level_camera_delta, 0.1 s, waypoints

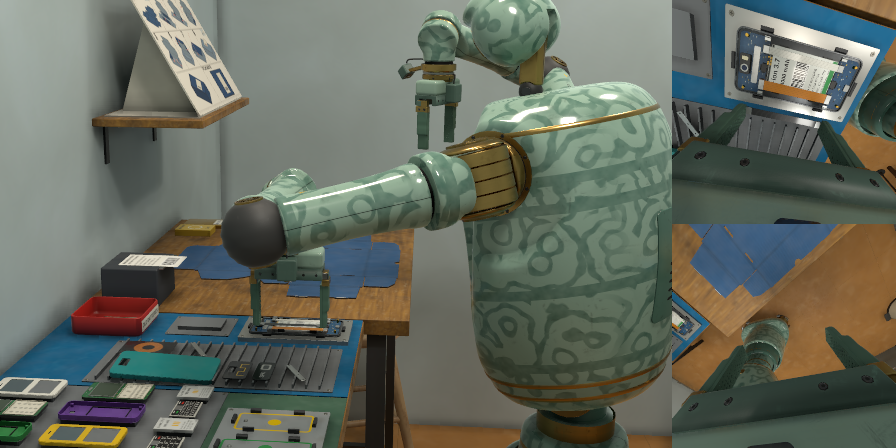R 204 255 1849, 0 100 0, 52 0 85, 110. L -73 504 1468, 0 100 0, 100 0 -9, 101. Base. Camera 548, 0 23 97, 100 -1 0

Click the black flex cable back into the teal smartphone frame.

R501499499500500500500 L508501535500501500492 B500500500
